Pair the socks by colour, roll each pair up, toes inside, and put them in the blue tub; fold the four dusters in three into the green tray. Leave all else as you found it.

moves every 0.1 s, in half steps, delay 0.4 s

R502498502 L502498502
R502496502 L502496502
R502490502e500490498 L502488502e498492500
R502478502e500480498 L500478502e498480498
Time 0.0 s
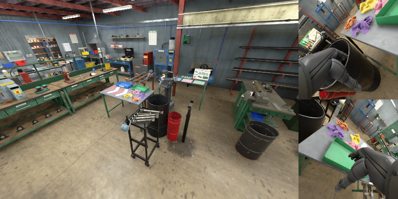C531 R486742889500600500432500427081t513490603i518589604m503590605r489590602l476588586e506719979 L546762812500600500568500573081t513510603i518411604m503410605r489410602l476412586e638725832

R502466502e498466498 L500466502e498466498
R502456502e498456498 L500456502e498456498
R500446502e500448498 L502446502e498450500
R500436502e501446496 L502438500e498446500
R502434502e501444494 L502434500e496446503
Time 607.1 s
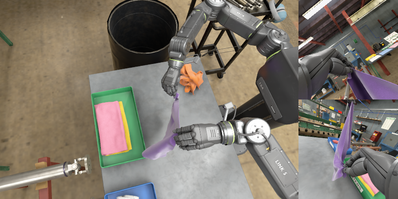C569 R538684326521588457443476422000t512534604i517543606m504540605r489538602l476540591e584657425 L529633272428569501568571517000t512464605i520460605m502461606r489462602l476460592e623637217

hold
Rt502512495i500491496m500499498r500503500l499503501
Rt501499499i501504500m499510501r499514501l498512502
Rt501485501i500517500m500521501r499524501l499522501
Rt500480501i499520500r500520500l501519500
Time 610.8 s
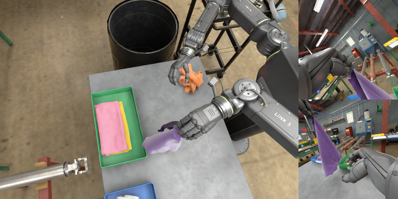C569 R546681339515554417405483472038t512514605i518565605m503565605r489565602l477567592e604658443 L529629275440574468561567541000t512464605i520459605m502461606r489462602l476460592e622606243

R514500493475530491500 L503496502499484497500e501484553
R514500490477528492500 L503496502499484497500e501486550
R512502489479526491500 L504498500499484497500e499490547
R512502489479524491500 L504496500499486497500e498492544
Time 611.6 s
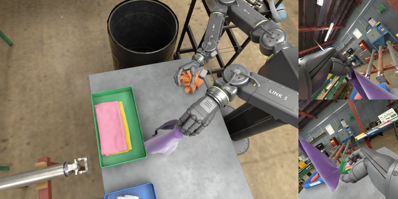C569 R551682337488528405401493511038t512514605i518565605m503565605r489565602l477567592e608669444 L530628276451575456554566552000t513464605i520459605m502461606r489462602l476460592e624597262

hold
hold
hold
hold
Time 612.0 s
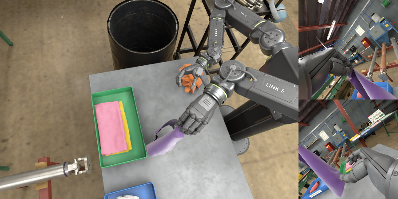C569 R552682335476518404403500524038t512514605i518565605m503565605r489565602l477567592e605674442 L530628276456575452551566555000t513464605i520459605m502461605r489462602l476460592e624595269

hold
R503500495 L503500495
hold
hold
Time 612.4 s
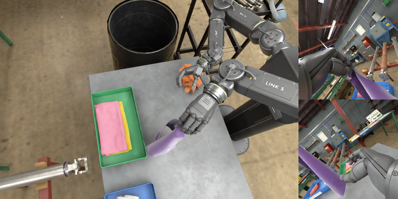C569 R552682335476517405403500525038t512514605i518565605m503565605r489565602l477567592e605674442 L530628277456575451551566556000t513464605i520459605m502461605r489462602l476460592e624595269

hold
R503498499
hold
hold
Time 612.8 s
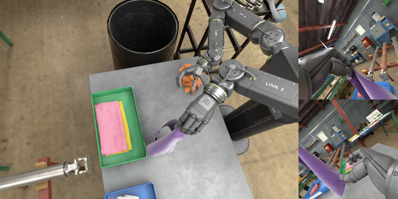C569 R552682334476517405403500525038t512514605i518565605m503565605r489565602l477567592e605674441 L530628276456575451551566556000t513464605i520459605m502461605r489462602l476460592e624595269

hold
hold
hold
hold
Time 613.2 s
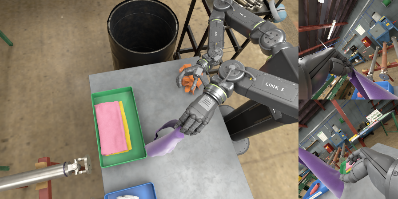C569 R552682334476518405403500525038t512514605i518565605m503565605r489565602l477567592e605674442 L530628276456575451551566556000t513464605i520459605m502461605r489462602l476460592e624595269

hold
hold
hold
hold
